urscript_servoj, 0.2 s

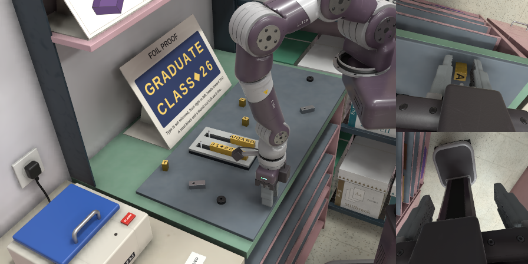R joints -27 -4 28 139 0 17 27, 235 -98 1153, 0 0 -100, 0 -100 0, 94. L joints 116 54 37 106 1 -17 126, -46 407 897, -1 0 -100, -89 46 0, 30. Torso joints 912. Base. Camera -892 524 1783, 79 6 -61, 2 -100 -7
servoj([-0.4710, -0.0660, 0.4815, 2.4283, 0.0004, 0.2990, 0.4706]) # right
rq_move(0) # right
servoj([2.0197, 0.9506, 0.6389, 1.8499, 0.0196, -0.2998, 2.2005]) # left
rq_move(173) # left
set_torso([0.912])
set_base([0.000, 0.000, 0.0000])

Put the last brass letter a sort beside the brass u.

servoj([-0.4719, -0.0658, 0.4814, 2.4281, -0.0005, 0.2993, 0.4723]) # right
servoj([2.0217, 0.9495, 0.6402, 1.8507, 0.0084, -0.3034, 2.2091]) # left
set_base([0.000, 0.000, 0.0003])
